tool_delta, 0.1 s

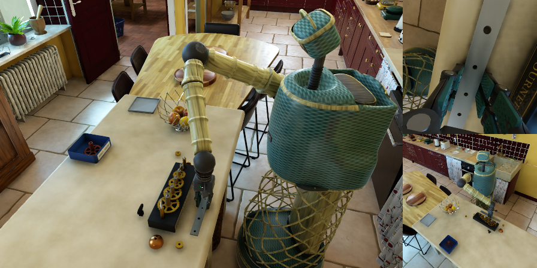R 8 1018 843, 0 100 -1, -97 0 25, 32. Base. Camera 1037, 0 61 79, 100 0 0

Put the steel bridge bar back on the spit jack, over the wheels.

R500500491500500500468 B500500500
